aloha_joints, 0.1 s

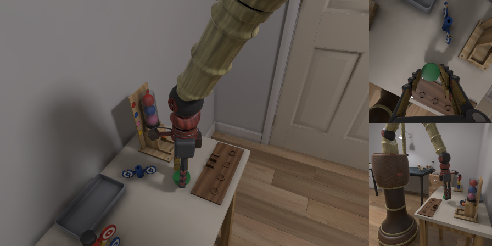R joints -11 49 34 67 11 26 124, 684 152 60, 6 10 -99, 84 -54 0, 53. Torso joints 372. Camera 286 390 667, 63 -42 -66, -60 -80 -7
[-0.193, 0.861, 0.585, 1.164, 0.192, 0.454, 2.170, 0.40, 0.372]

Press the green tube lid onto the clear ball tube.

[-0.177, 0.792, 0.562, 1.194, 0.199, 0.505, 2.214, 0.31, 0.372]
